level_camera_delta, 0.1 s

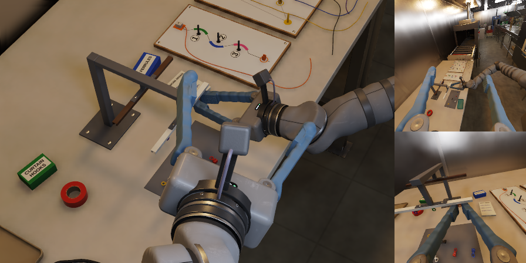R -39 1008 847, -83 26 50, 52 1 85, 9. L 27 538 436, 23 24 94, 90 31 -30, 124. Camera 1142, -4 79 61, 100 5 0

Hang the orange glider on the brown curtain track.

R520500533500500500491 L500500500
